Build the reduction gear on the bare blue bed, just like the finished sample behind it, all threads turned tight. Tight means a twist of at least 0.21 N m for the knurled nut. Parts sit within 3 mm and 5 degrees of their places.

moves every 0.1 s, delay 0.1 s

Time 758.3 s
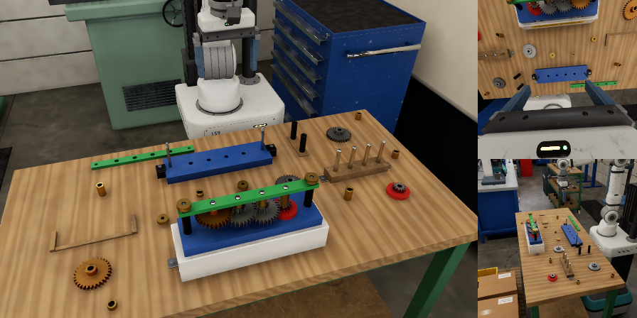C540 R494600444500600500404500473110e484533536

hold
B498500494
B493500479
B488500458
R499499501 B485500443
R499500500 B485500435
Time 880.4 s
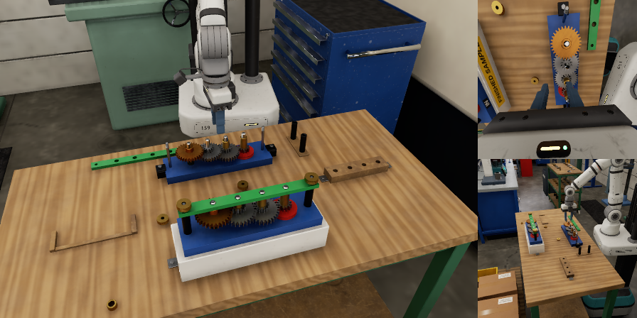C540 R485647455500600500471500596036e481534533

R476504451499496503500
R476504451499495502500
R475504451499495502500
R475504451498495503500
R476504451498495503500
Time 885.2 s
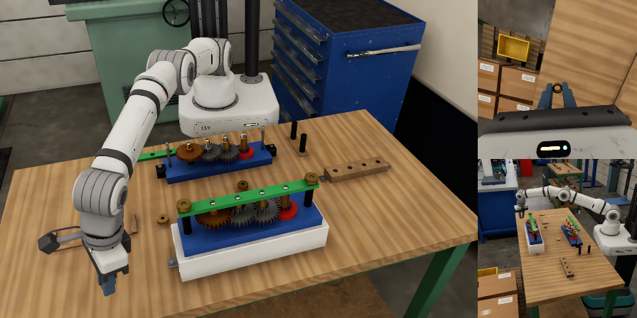C540 R434669352485598489442500581019e461602450

R514469535500503500500
R517484545500505500500
R519494549501505500500
R520497551501505500500
R520499551501505500500
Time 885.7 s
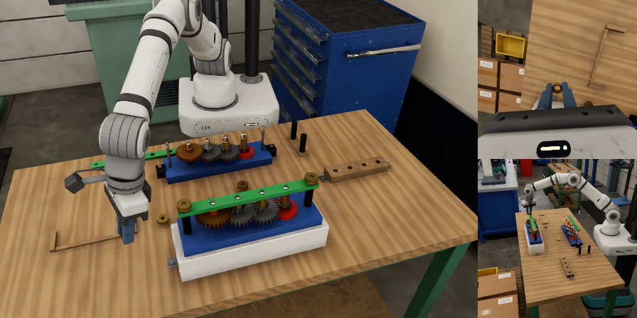C540 R443655374484598489447501585019e466571466

R519498551501505499500
R520498551501505499500
R520498551501505500500
R520498550501505500500
R519498550501505500500
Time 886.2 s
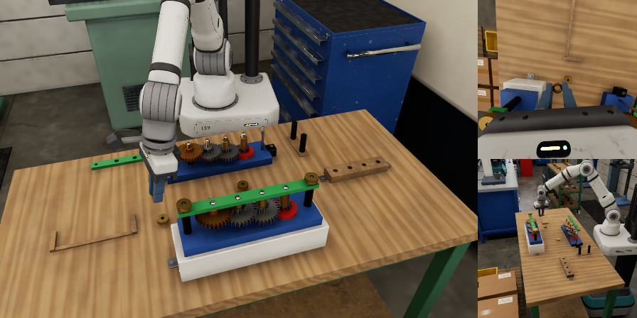C540 R454653402483598491456501590019e473552486

R519498550501505500500
R520498550500505500500
R520498550500504499500
R519497550501505499500
R519497550501505500500
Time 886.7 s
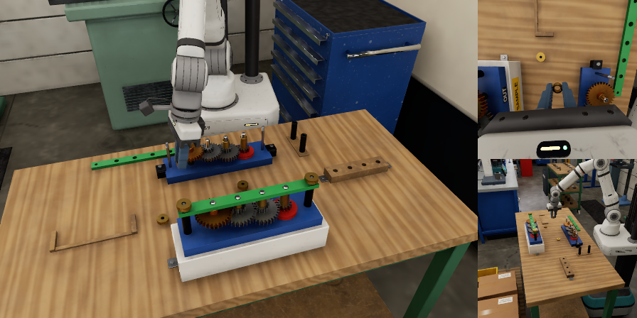C540 R465652429482598492464501593019e478540507

R520498550501505500500
R520499550501505500500
R518500547501504499500
R515504538500503499500
R511508528500502500500
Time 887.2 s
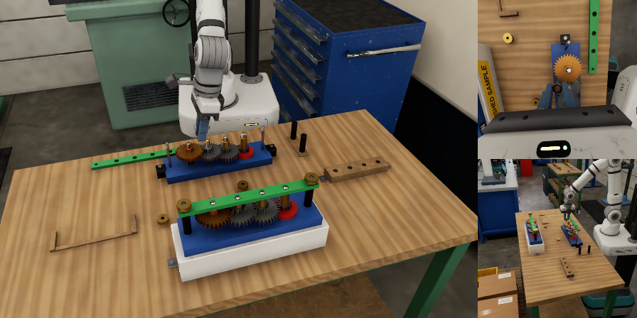C540 R475652455482598494472501596019e481535528

R507510516501501500500
R504510507
R501508503
R500505501
R500502500
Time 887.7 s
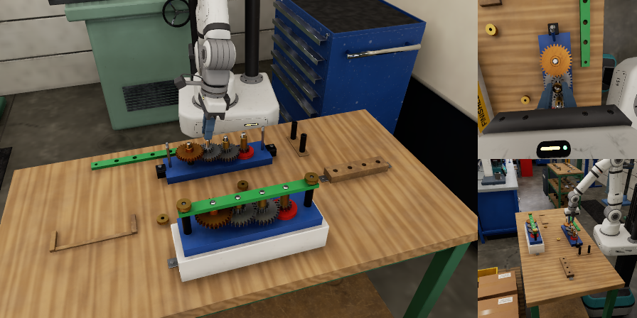C540 R478657462482598495473500596019e481534532

hold
hold
R500500500
R500502500
R500504500
R500505500
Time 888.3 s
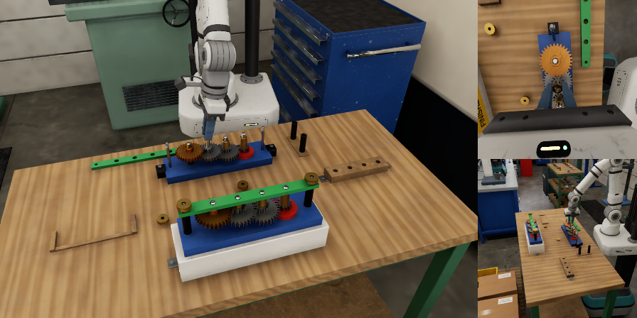C540 R478658462482598495473500596019e481534531

R500505500
R500505500
R500505500
R500505500
R500505500
